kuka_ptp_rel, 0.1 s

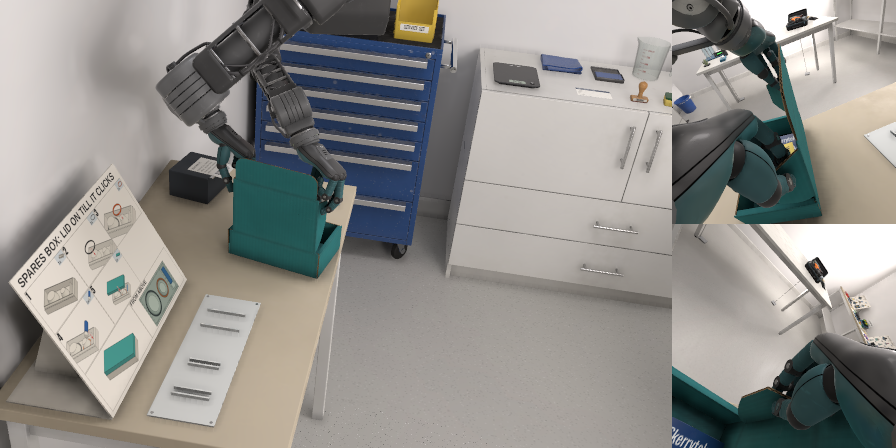R joints 10 15 -95 106 31 -56 -59, 5 145 171, 15 22 -96, -79 62 2, 0, tips 16 41 123, 26 52 125, 6 54 125, -10 43 56. L joints 50 7 -110 90 81 -92 -101, 184 32 162, 9 25 -96, 95 -32 1, 0, tips 17 -43 122, 23 -56 124, 6 -54 123, -10 -43 55. Torso joints 680. Base. Camera 351 1560 1017, -22 -83 -52, -97 21 9

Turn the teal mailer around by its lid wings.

R: PTP_REL {A1 1.81, A2 -0.83, A3 -0.72, A4 -0.73, A5 3.34, A6 -1.16, A7 -3.23}
R: SET_middle({middle_x 0.1, middle_y -1.2, middle_z -1.3})
L: PTP_REL {A1 0.09, A2 -0.82, A3 -0.90, A4 0.05, A5 -0.56, A6 -0.83, A7 -1.60}
